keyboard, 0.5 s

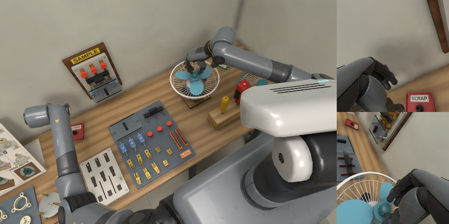R 55 734 628, 0 100 0, -91 0 42, 21, tips 17 25 123, 25 61 124, 6 64 124, -14 43 56. L -555 779 432, 0 100 1, 66 1 -75, 40, tips 17 -19 123, 26 -75 125, 6 -75 125, -13 -40 67. Base. Camera 928, -8 87 50, 100 9 0

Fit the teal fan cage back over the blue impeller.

R> d77 r2 w4 e2 z51 thumb 0 -21 1 index 3 27 1 middle 0 26 1 ring 0 -2 9 L> x1
